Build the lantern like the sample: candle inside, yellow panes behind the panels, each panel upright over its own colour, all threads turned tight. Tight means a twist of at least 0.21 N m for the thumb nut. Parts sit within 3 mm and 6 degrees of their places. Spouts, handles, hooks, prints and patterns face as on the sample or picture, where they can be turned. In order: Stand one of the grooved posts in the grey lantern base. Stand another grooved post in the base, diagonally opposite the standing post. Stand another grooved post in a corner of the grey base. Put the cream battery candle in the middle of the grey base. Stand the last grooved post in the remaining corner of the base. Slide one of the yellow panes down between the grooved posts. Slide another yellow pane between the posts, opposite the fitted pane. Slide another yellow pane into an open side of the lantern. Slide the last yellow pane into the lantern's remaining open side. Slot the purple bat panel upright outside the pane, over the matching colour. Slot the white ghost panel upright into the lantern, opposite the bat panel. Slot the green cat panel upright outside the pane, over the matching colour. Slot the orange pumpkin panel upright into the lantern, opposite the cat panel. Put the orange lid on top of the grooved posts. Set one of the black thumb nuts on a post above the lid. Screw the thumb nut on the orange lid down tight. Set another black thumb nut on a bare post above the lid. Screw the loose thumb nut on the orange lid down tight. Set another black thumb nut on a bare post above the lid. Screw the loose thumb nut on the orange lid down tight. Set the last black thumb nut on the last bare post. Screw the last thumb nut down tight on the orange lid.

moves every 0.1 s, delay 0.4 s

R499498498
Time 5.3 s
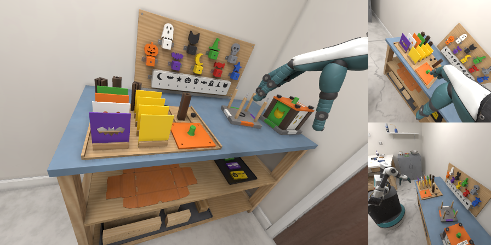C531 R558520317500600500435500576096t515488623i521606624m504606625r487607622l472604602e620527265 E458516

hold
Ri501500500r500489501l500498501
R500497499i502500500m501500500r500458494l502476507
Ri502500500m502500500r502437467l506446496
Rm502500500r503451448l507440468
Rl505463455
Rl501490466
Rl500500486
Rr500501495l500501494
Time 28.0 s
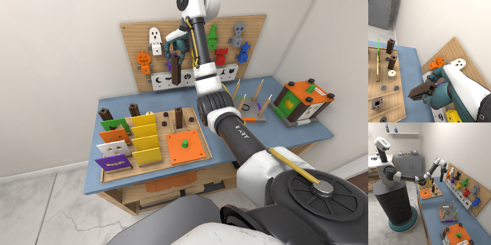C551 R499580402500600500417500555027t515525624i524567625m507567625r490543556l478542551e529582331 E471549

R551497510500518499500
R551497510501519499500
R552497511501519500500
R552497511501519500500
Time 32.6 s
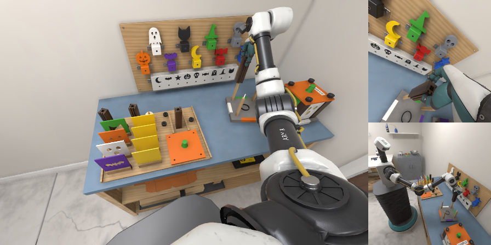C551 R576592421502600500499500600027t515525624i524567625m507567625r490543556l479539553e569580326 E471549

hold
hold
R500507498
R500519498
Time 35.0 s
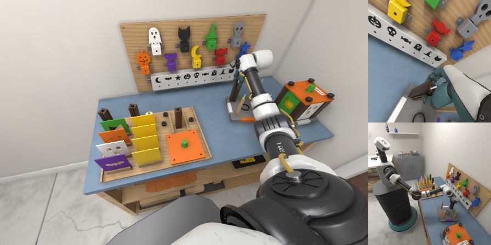C551 R576625421501600500499500600032t515522624i523570625m507569625r490543556l479540553e571593318 E471549

Rr500498504l500500502
Rr500499504
R500493498r500500502l500500502
R500486498r500500502
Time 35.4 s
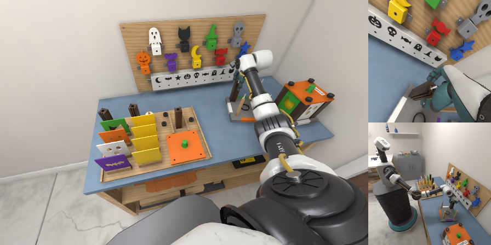C551 R576625421501600500499500600050t515514624i523579625m506580625r490541561l479539557e571593318 E471549

R500479498r500500501
R499474498
R499473498l501500500
R500478498
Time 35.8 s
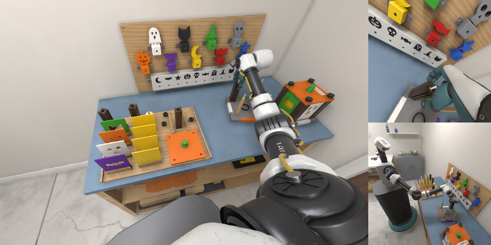C551 R576623421501600500499500600051t515514624i523580625m506580625r490540565l478539560e572592318 E471549

R500485498
hold
hold
hold
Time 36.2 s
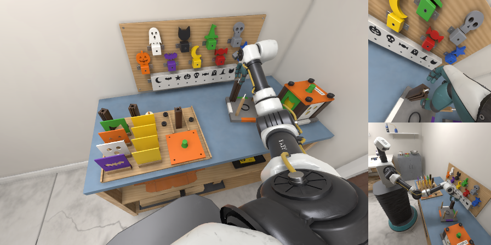C551 R576613421501600500499500600051t515514624i523580625m506580625r490540566l479539560e572589320 E471549

B501504504
B505515516
B510527530
B512533535
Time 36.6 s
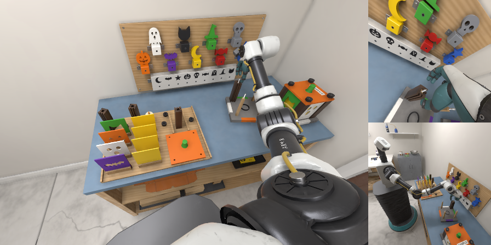C551 R576612421501600500499500600051t515514624i523580625m506580625r490540566l479539560e572588320 E471549

B509526526
hold
hold
R514501498
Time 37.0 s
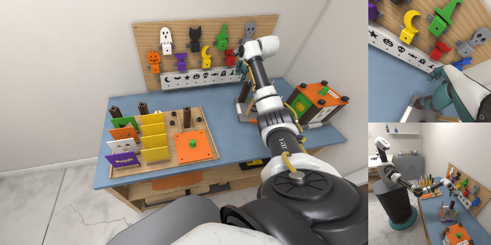C551 R575612420501600500499500600051t515514624i523580625m506580625r490540566l479539560e571589320 E471549

hold
hold
hold
hold
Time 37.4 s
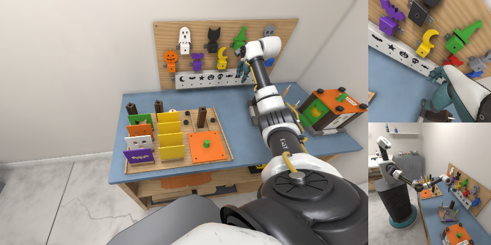C551 R578612421501600500500500600051t515514624i523580625m506580625r490540566l479539560e573588320 E471549

hold
hold
hold
R499487498
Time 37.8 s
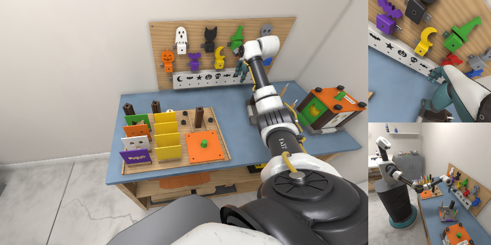C551 R576612421501600500499500600051t515514624i523580625m506580625r490540566l479539560e572589320 E471549

R494477497500499500500
R479477492500495500500
R463486487500491500500
R452495484500489500500
